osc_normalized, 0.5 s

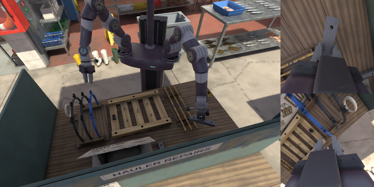R 405 -336 335, 33 -2 -94, -8 -100 -1, 32. L 375 487 109, 3 26 -96, 100 -9 1, 34. Base. Camera 1007 260 1033, -62 -22 -75, -28 96 -5

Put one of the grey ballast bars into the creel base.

[0.000, -0.002, -0.001, 0.000, 0.000, 0.000, 0.32, -0.118, -0.728, -0.012, -0.008, 0.002, -0.443, 0.50, 0.000, 0.000, 0.000]
